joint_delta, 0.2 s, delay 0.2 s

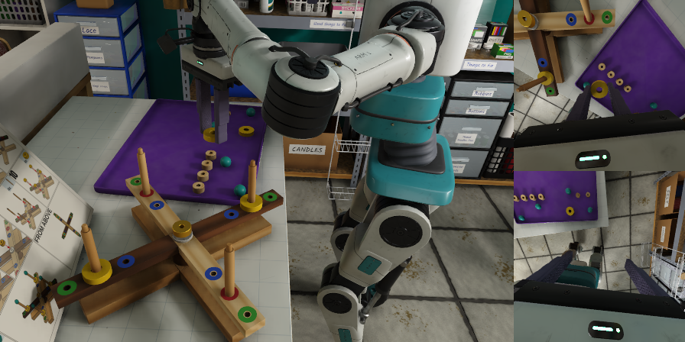R joints 140 38 -92 115 -42 98 -100, 277 -128 347, 0 0 -100, 0 -100 0, 128. L joints 89 68 -78 117 -85 100 109, 392 309 150, 0 -1 -100, 86 -51 1, 40. Torso joints 386. Base. Camera 102 991 568, 22 -79 -57, -96 -29 3

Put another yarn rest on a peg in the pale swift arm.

R500499500500500500500500 L510651536494524546415460 B500500500
